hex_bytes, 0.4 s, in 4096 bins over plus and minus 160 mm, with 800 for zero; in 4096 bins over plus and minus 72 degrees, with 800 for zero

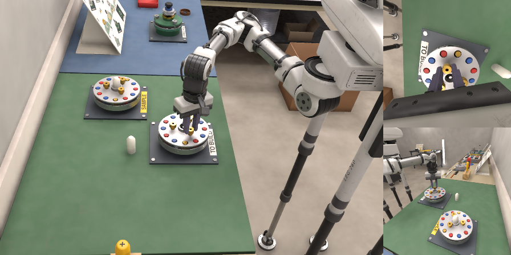R 60 775 895, 0 100 0, -85 0 -53, 22. Base. Camera 1729, 5 65 76, 100 -8 0

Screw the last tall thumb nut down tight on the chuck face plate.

8007FA8028037FFD32FFF800800800
